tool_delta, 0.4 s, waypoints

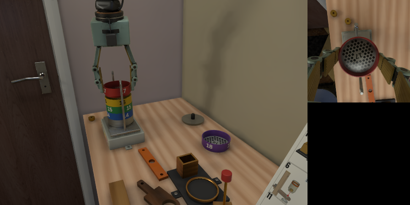R -148 254 789, -3 99 16, 99 0 15, 101. Camera 1273, -1 39 92, 100 3 0

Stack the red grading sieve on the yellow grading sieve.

R499500506500500500496
